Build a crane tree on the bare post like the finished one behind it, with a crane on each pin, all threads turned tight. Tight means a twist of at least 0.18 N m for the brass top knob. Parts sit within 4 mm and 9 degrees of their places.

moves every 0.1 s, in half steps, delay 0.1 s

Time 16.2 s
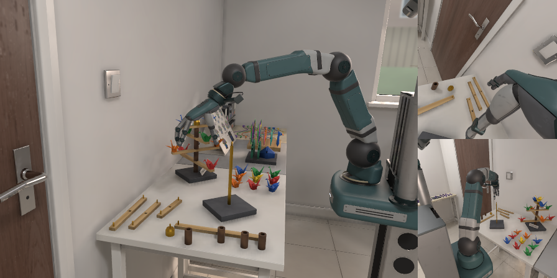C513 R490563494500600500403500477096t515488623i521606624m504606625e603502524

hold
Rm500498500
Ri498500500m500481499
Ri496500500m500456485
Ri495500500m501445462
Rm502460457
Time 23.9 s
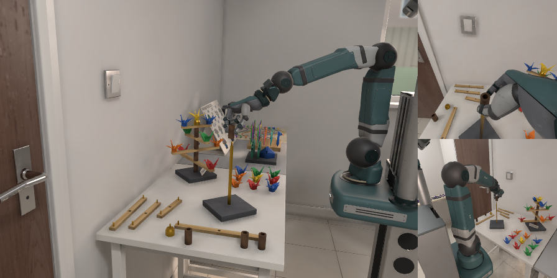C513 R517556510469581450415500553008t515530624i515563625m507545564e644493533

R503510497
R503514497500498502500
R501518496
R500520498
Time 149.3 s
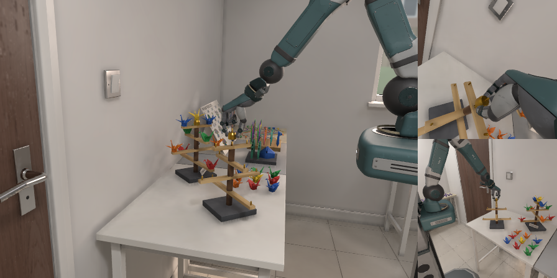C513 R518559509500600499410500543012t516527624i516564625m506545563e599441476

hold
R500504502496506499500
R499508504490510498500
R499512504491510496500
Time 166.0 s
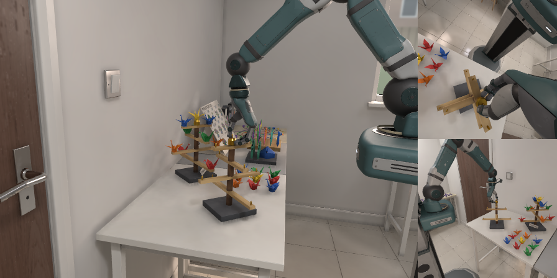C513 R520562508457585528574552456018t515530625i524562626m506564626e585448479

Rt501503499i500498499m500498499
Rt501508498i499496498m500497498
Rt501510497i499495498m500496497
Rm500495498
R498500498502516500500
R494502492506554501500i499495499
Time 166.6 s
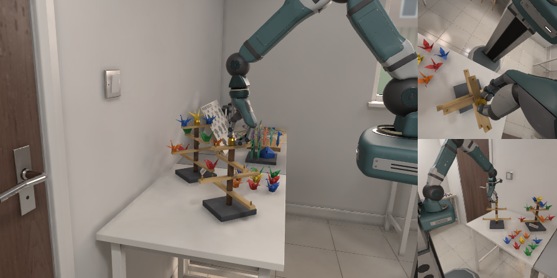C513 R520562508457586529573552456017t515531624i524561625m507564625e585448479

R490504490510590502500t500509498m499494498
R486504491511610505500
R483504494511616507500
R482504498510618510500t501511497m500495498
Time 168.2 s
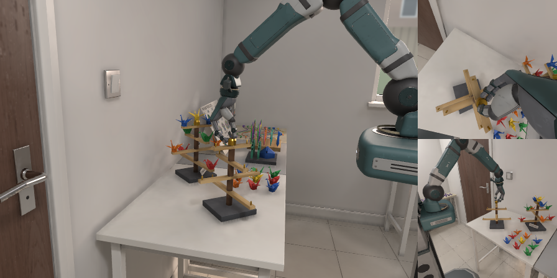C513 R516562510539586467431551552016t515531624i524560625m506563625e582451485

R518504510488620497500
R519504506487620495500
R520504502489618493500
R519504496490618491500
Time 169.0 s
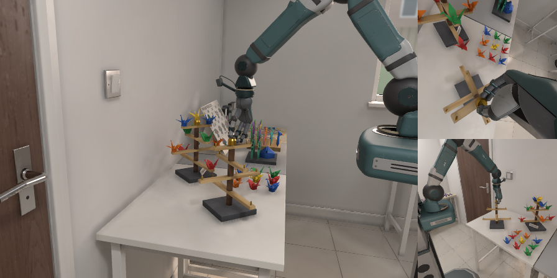C513 R519562511458580458560560554018t515529624i524560625m507564625e588447484

R504502481501616486500
R500500482505610489500
R499500485506590491500
R498502491503550495500
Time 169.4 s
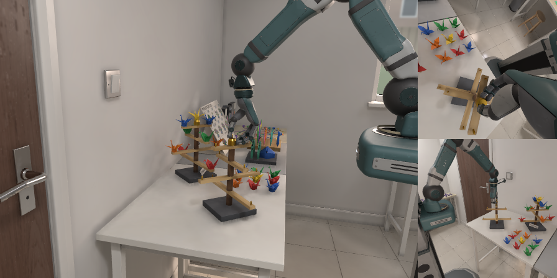C513 R520562509447585501585553493017t515531624i524560625m507564626e587447481

R499502496
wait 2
Rt501506499i500497499m500497499
Rt500501500i500499500m500499500
Rt500498500i500502500m500502500
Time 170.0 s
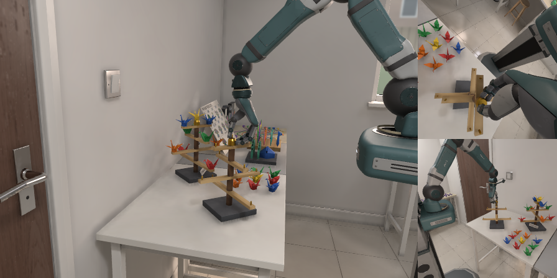C513 R520562509449586509584551482017t515530624i524560625m507563626e586448480

Rt500497500i500504500m500504500
Rt500493500i500510500m500508500
Rt500493500i500511500m500506500
Rt500497500i500506500
hold
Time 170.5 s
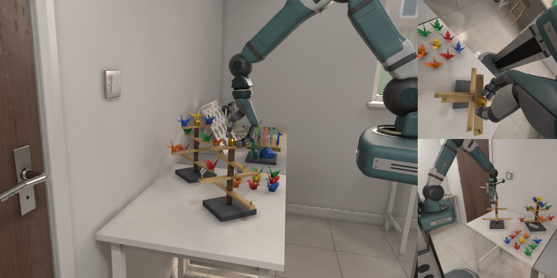C513 R520563509449586508584551482031t515523624i524569626m507570626e586448480

R499498504500484502500
R500494510497446505500
R501492515494410509500
R498494516495390511500
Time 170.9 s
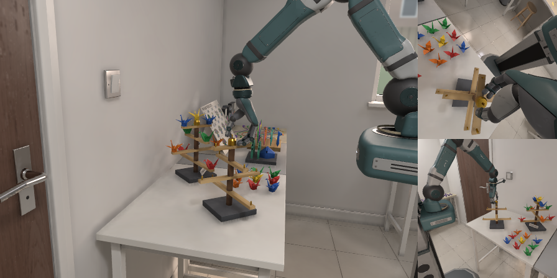C513 R520562509447585499585553496033t515523624i524571626m507571626e587447480

R494496515497384512500
R491498514499382512500
R488500509504382511500
R486500507506382512500
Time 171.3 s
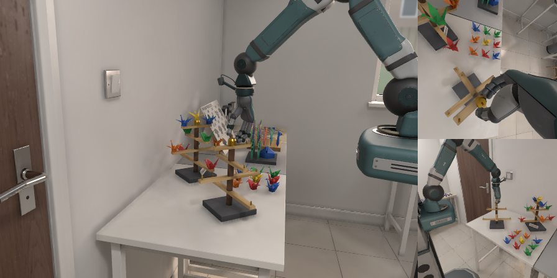C513 R519561511460580456558559556033t515523624i524571626m507571626e588447483

R485500503508382510500
R484498500508380508500
R484498496511380505500
R485498494511382505500
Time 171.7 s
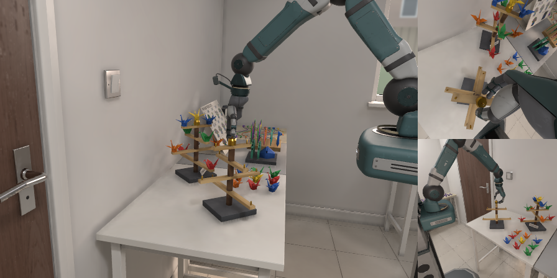C513 R518561511501581442491558581033t515523624i524571626m507571626e586449485

R486498491512382503500
R489500485511382498500
R491500484511382496500
R494500482510382494500
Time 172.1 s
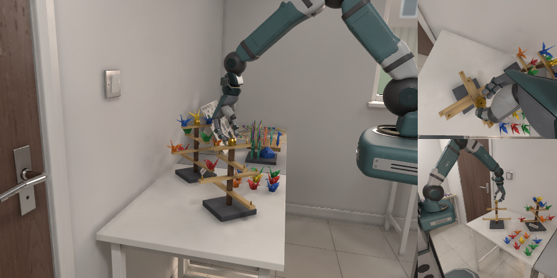C513 R516561511537585463436552556033t515523624i524571626m507571626e583451485

R498500483510382494500
R500502482508380492500
R504502482506382491500
R507502485505382489500
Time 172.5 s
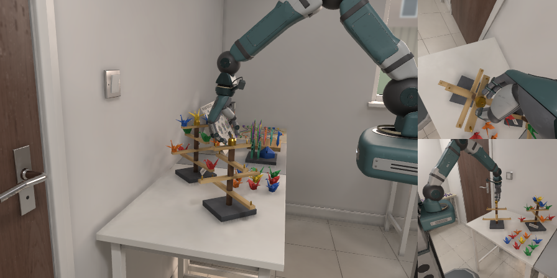C513 R516561509552584517418554483033t515523624i524571626m507571626e580452482

R511500488503382488500
R514500491501382488500
R516500493499382487500
R515498497496382489500
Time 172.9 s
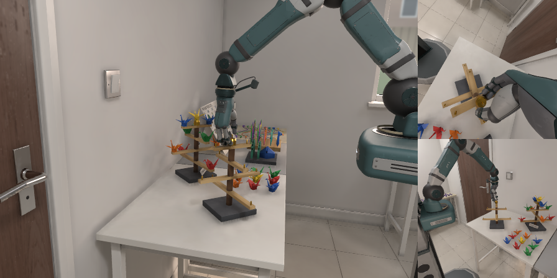C513 R517561508531580551454560434033t515523624i524571626m507571626e580451479

R516498502494382490500
R515500506492380492500
R515502507490384491500
R512506511489390495500
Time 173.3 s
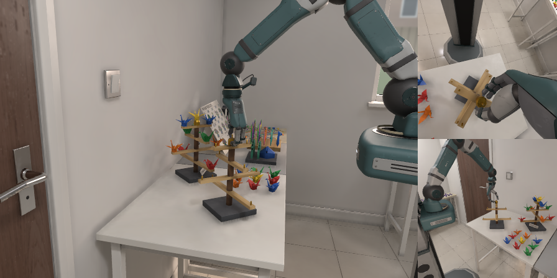C513 R518561508482582554534557425033t515523624i524571626m507571626e583449477

R508508510490408498500
R505506505494448499500
hold
hold
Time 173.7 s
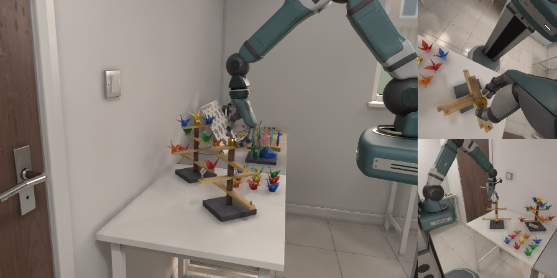C513 R520562509457586529573552456033t515523624i524571626m507571626e585448479

hold
Rt500506500i500494500m500494500
hold
Rt500506500i500494500m500494500
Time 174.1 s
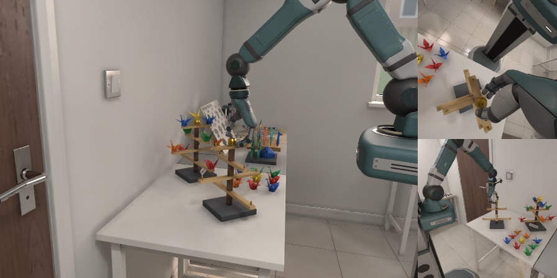C513 R520562508457586528574552456030t515524624i524570626m507570626e585448479

Rt500505500i500494500m500494500
Rt500504500i500494500m500494500
Rt500499500i500494500m500499500
Rt500503499i499498499m500497498
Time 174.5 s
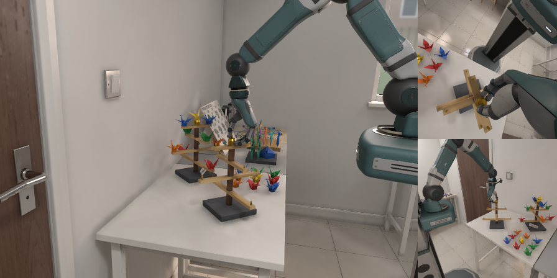C513 R520562508457586528574552456018t515530625i524562626m507563626e585448479

Rt501507498i499498499m500496498
Rt501512497i499496498m499494497
Rt501510497
R498500500502516500500t501509498
R494502492506554501500t501509498
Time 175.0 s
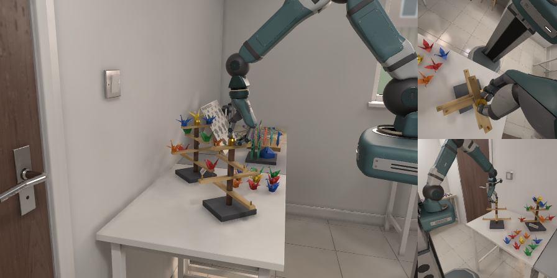C513 R520562508457586529573551456016t515531624i524560625m506563625e585448479

R488502489510590502500t501510498m500493498
R486504491511610505500t501510497
R483504494511616507500t501511497
R482504498510618510500
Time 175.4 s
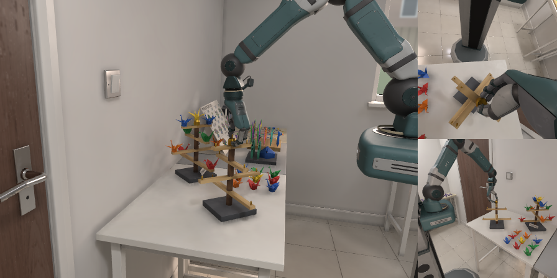C513 R519562507485582555532557424017t515529625i524560625m506563625e582450478

R483504502508620512500
R484502507506620512500
R485502511503618513500
R489502514501618513500
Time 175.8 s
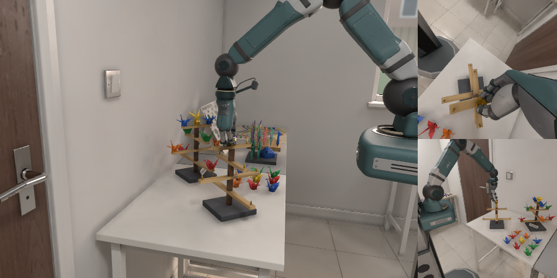C513 R517562507528580553461560430018t515529625i524560625m506563625e579452479

R492500517497620512500
R496500519495620511500
R499500520494620509500
R501500521492618508500
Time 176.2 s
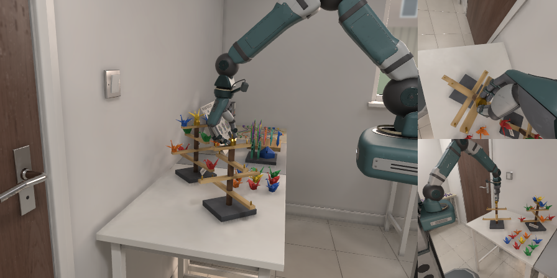C513 R516563509552584515417554486017t515530624i524560625m506563626e579453482

R506500520492618506500
R510500519490618506500
R512502517489618504500t501510497
R515502514488618499500
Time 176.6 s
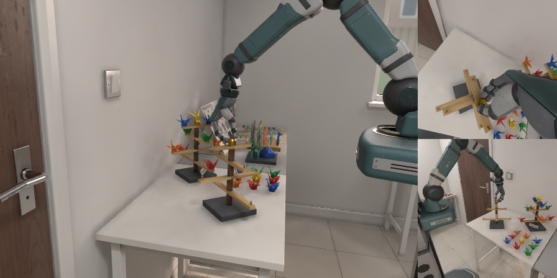C513 R516562511539586467432551552016t515531624i524560625m506563626e582451485

R516502510488620497500
R519504506489620495500
R518504500489618493500
R517502496490618491500
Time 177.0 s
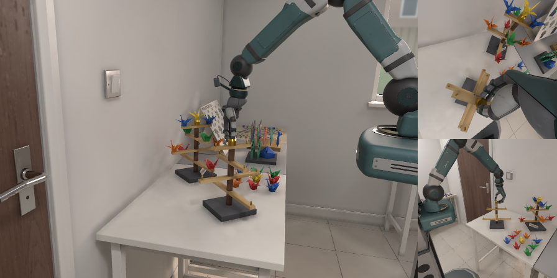C513 R518563512498582442494558581018t515529624i524560625m506563625e586449486

R516502491492618490500
R513502489492618488500
R509500486497618487500
R506500483499618485500
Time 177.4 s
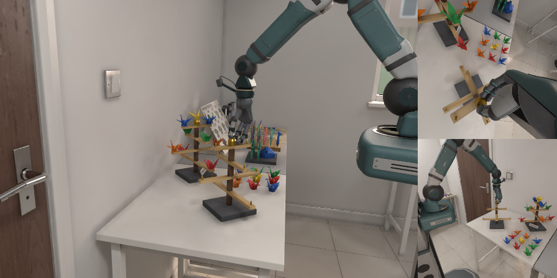C513 R519563511458580458560559554018t515529625i524560625m506563625e588448484

R504500482503616486500
R500500482507610489500
R497500485506590493500
R497500493505550497500
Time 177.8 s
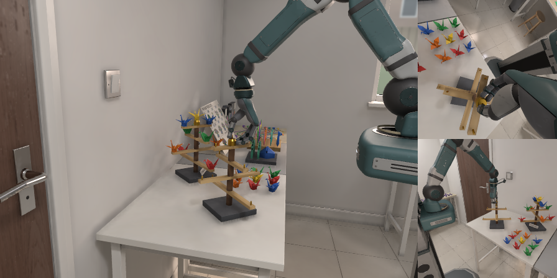C513 R520563509447585501585553493016t515530624i524560625m506563626e587447481

R498500498
hold
Rm500495498
R498500500500500500500t500506499i499498500m500497499
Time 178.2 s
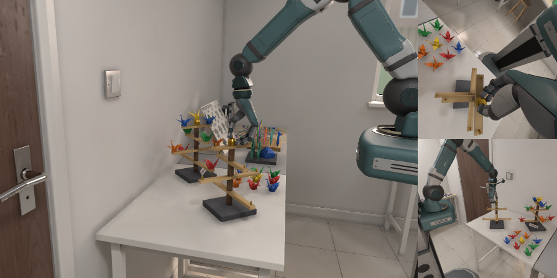C513 R520563509449585509584552482016t515531624i524560625m506563626e586447480

Rt500501500i500499500m500499500
Rt500498500i500502500m500502500
Rt500496500i500504500m500504500
Rt500493500i500509500m500508500
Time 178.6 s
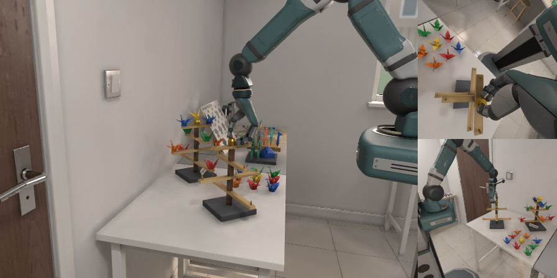C513 R520562509449586509584552482018t515529624i524561625m506563626e586448480

Ri500509500
Rt500497500i499506500m500503500
Ri499501500
R501498504498484502500
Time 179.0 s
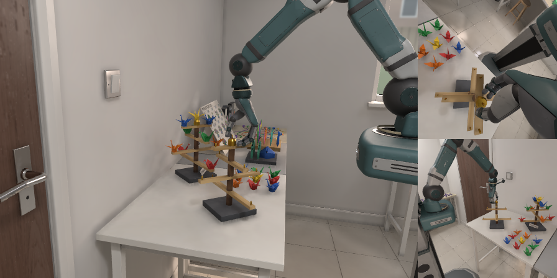C513 R520563509449585509584552482033t515523624i524571625m506571626e586448480

R502494511495444505500
R501492515494410509500
R498494516495392511500
R494496515497384512500
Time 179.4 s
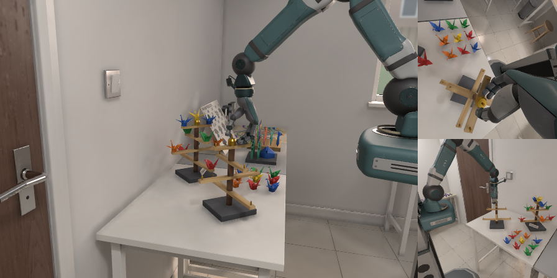C513 R520561510447583482581555518032t515523624i523570625m506570626e588447481

R491498514499382512500
R487500511504382511500
R486500507506380512500
R485500503508380510500
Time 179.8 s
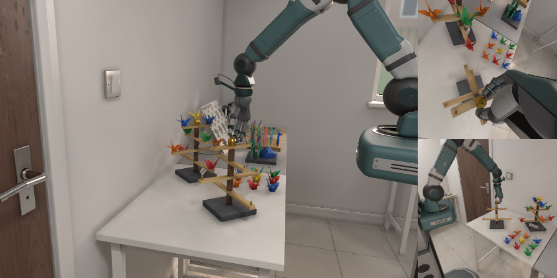C513 R518561511473580446535560572032t515523624i523570625m506570626e588448484

R484498500508382508500
R484498496511382505500
R485498493512382503500
R486498489512382501500
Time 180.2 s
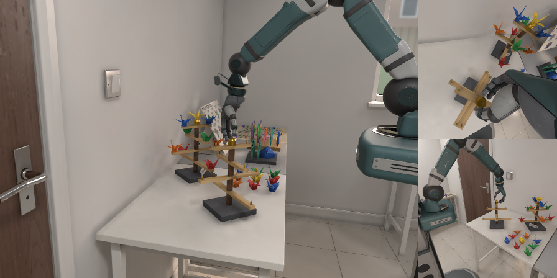C513 R517561511518583448465555576032t515523624i523570625m506570626e585449485

R489500487511382498500
R491500486511380496500
R494500482509380496500
R498500481510382494500
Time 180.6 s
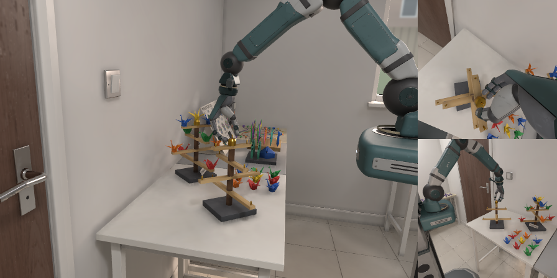C513 R516561510550586486419552526032t515523624i523570625m506570626e582451484

R500502482508382492500
R504502484506382491500
R507502485505382489500
R511500486503382488500
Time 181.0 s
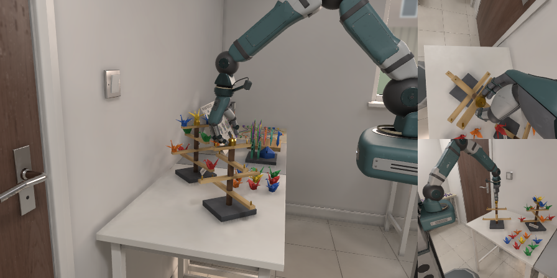C513 R516561508546582534429557459032t515523624i523570625m506570626e580452481

R515500489501382488500
R516500493499382487500
R515498499496382489500
R516498502494382490500
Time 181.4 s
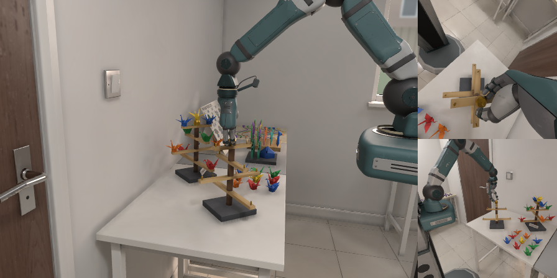C513 R518561507510580559489560421032t515523624i523570625m506570626e581451478

R515500506492382492500
R515502507489384493500
R512506511489388495500
R508508510490408498500
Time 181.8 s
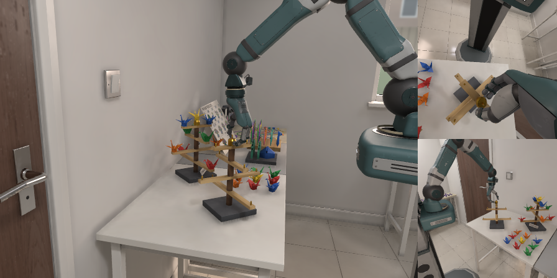C513 R519561508468584544556554437032t515523624i523570625m506570626e584449478

R505506505494450499500
R500502500498484500500
hold
hold
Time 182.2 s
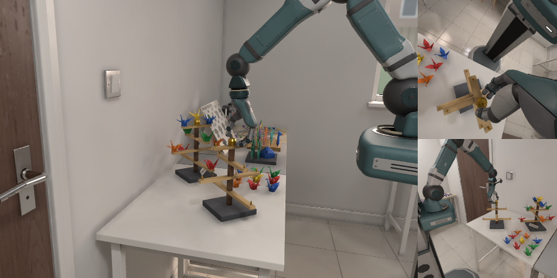C513 R519562508457585528574552456032t515523624i523570625m506570626e585448479

Rt500505500i500495500m500494499
hold
Rt500505500i500495500m500494500
Rt500504500i500495500m500495500
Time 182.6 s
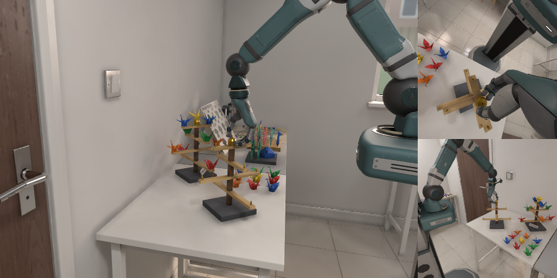C513 R519562508457585529573552456023t515527624i523566625m506565625e585448479

Rt500504500i500495500m500495500
Rt500504500i500495500m501500500
Rt500501499i500499499m500498499
R500500502t500505499i500498499m500496499
Rt501507498i499496499m500495498
Rt501508498i499496499
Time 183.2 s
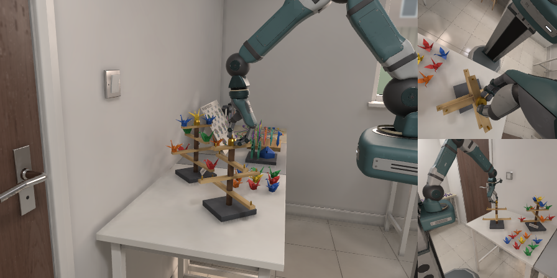C513 R519562508457586529574552456018t515530624i524562625m506564626e585448479

R498500500502516500500t501508498i499496499m500494498
R495502495506554501500t501509497m500494497
R490502491510590502500m500493497
R486504491511610505500
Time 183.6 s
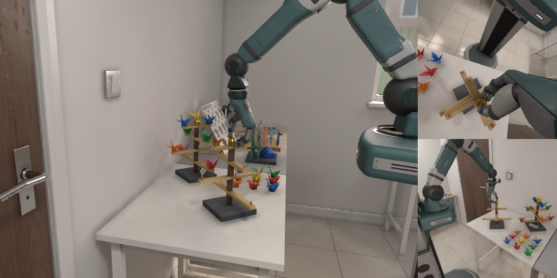C513 R519562508465585541561553441017t515531624i523561625m506564625e584449478

R483504494511618507500m500493498
R482502498510620510500
R483502502508620512500
R484502507506620512500
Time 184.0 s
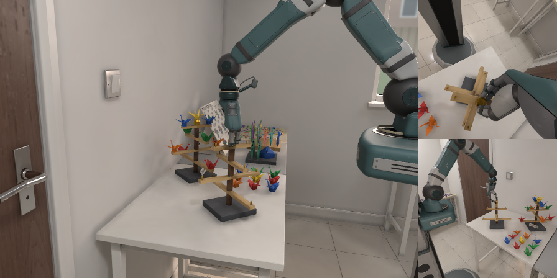C513 R518562507506580559496560420018t515529624i523561625m507564625e580451478

R485502511501620513500
R489502514501620513500
R492500517497620512500
R496500519495620511500
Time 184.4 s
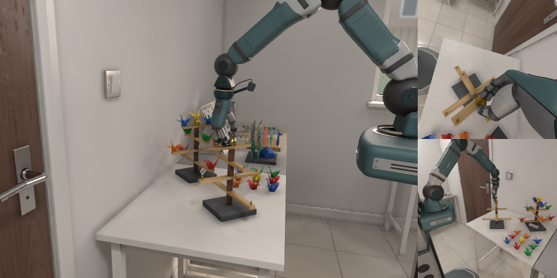C513 R516563508544582537433558453018t514529624i523561625m507564625e579452480

R498500520493620511500
R502500519492620508500
R506500520490618506500
R510500519491618504500t503506499i500499500m499495499
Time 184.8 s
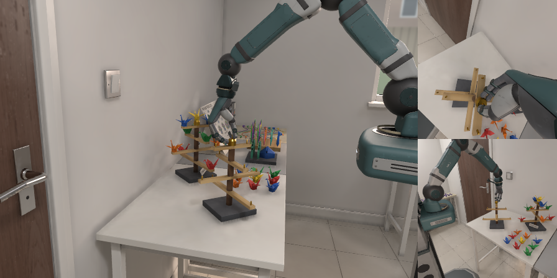C513 R516563510551586490417552521017t514530624i523561625m507564626e580452483

R512500517489618504500i500498499
R515502514489618502500t502507499m499495498
R516502510488618499500t501509498i499497499m500495498
R517504506489620495500t501510498i499496499m500494498
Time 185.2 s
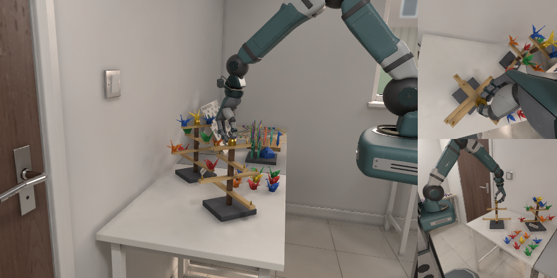C513 R517563511521584450459554573017t515530624i524561625m506563626e584451485

R516504502489618493500t501510497
R517502496490618491500i500497499
R514502491492618490500
R513502489494618488500
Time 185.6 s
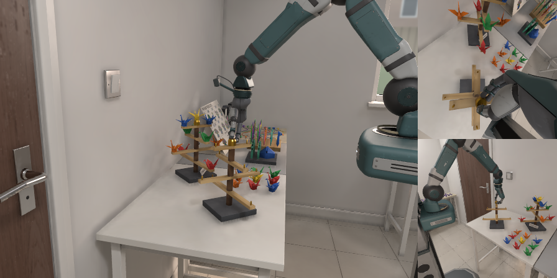C513 R519563512476580445529560574018t515529624i524561625m506563625e587448485

R509500486497618487500
R506500483499618487500
R502500484503616488500
R500500484505612489500
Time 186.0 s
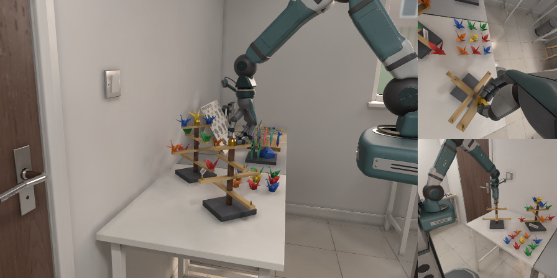C513 R520563510448583478579556524017t515530624i524561625m506563626e588447482

R499500487506592491500
R497500493503550495500
Rt501507498m500496498
Rt501506499
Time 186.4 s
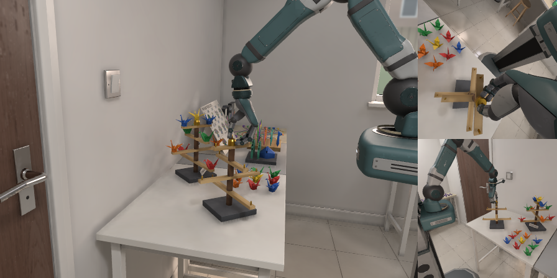C513 R520563509449586508584551482016t515531624i524561625m506563626e586448480

R500500502502500502500i499498500
hold
Ri499497499
R500502502500500500500t501504499i499498499m500498499
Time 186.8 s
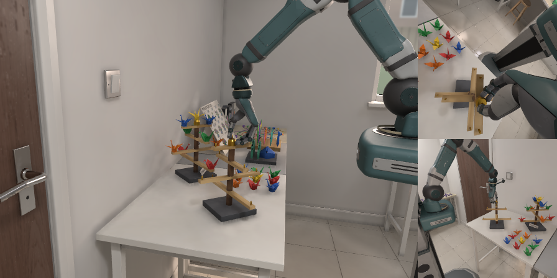C513 R520563509449585509584552482016t515531624i524561625m506563625e586448480

Rt500501500i500499500m500499500
Rt500498500i500502500m500502500
Rt500496500i500504500m500504500
Rt500493500i500509500m500508500
Rt500495500i500508500m500506500
Ri500505500
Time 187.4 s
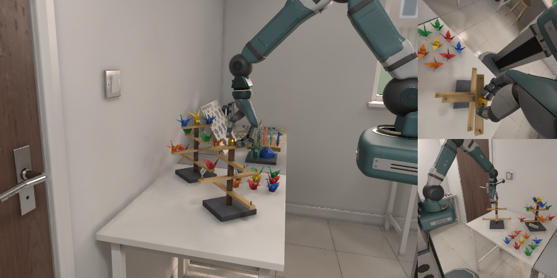C513 R520563509449585509584552482028t515525624i524568625m506569625e586448480

hold
R500498502498484502500
R500494508495446505500
R499492514494410509500
